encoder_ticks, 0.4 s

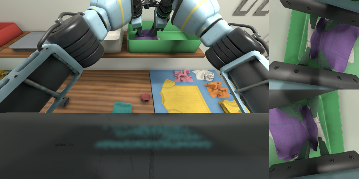R joints 98 11 -66 48 65 -78 -59, 696 -113 1193, 50 17 -85, 86 0 51, 26. L joints 105 -14 -70 17 72 -69 -62, 693 -34 1197, 50 -23 -83, -86 -1 -51, 26. Torso joints 518. Base. Head 0 54. Camera 82 0 1433, 58 0 -81, 0 -100 0
3166,2178,1298,2600,2792,1159,1382,26,3241,1890,1247,2244,2866,1262,1339,26,518,0,0,2048,2049,2667

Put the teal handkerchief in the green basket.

3187,2201,1272,2652,2767,1204,1419,29,3247,1942,1235,2350,2833,1294,1389,29,518,0,0,2048,2048,2666
